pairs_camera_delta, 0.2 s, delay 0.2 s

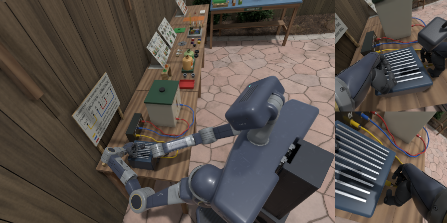R -51 305 1151, -8 79 61, 28 -57 77, 21, tips 17 22 106, 17 72 107, 6 44 74, -10 40 66, -22 39 60. L -192 271 1121, 50 61 62, -3 72 -69, 0, tips 19 -37 103, 19 -58 104, 7 -44 72, -10 -40 65, -21 -39 58. Base. Camera 1868, -14 -70 -71

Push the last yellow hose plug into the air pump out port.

R: position x=+9 y=-25 z=-19 rotation rx=-0.5 ry=-1.0 rz=-0.8 grip=+1 thumb thumb_x=+0 thumb_y=-1 thumb_z=+0 index index_x=+0 index_y=+0 index_z=+0 middle middle_x=+0 middle_y=+0 middle_z=+0 ring ring_x=+0 ring_y=+0 ring_z=-1 little little_x=+1 little_y=+0 little_z=+0 | L: position x=-2 y=-15 z=-25 rotation rx=-0.8 ry=+0.1 rz=-0.3 grip=+6 thumb thumb_x=-2 thumb_y=+6 thumb_z=+4 index index_x=-1 index_y=-3 index_z=+4 middle middle_x=-1 middle_y=+0 middle_z=+2 ring ring_x=+0 ring_y=+0 ring_z=+1 little little_x=+0 little_y=+0 little_z=+1 | base forward=+0 left=+0 turn_left=+0.0
